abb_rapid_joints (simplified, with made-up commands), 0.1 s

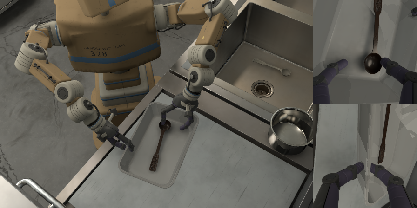R joints 130 0 -127 61 -25 35 121, 594 20 350, 32 53 -79, 41 67 62, 1, tips 0 -10 146, 0 8 147. L joints -38 146 47 90 -35 39 -117, 520 194 342, 21 -48 -85, -22 -87 44, 61, tips 0 38 146, 0 -40 147. Torso joints 265. Camera 1141 124 1447, -55 2 -84, 15 99 -7
T_ROB_R: MoveAbsJ [130.0,0.3,-127.1,61.5,-25.1,34.9,120.6], v10, fine, tool0;
T_ROB_R: g_MoveTo 1.1;
T_ROB_R: Set_thumb [0.0,-9.6,145.7];
T_ROB_R: Set_index [0.0,8.1,147.0];
T_ROB_L: MoveAbsJ [-37.6,146.4,47.1,90.4,-35.5,39.1,-117.2], v10, fine, tool0;
T_ROB_L: g_MoveTo 60.9;
T_ROB_L: Set_thumb [0.0,37.5,146.1];
T_ROB_L: Set_index [0.0,-40.0,147.2];
Set_torso [264.9];

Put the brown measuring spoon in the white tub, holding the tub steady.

T_ROB_R: MoveAbsJ [130.2,0.3,-127.0,61.5,-25.1,35.0,120.6], v10, fine, tool0;
T_ROB_R: g_MoveTo 7.5;
T_ROB_R: Set_thumb [0.0,-13.6,145.7];
T_ROB_R: Set_index [0.0,12.1,147.0];
T_ROB_L: MoveAbsJ [-35.4,146.2,50.2,87.7,-41.2,42.9,-119.4], v150, fine, tool0;
T_ROB_L: g_MoveTo 59.9;
T_ROB_L: Set_thumb [0.0,37.9,146.1];
T_ROB_L: Set_index [0.0,-38.0,147.1];
Set_torso [263.5];
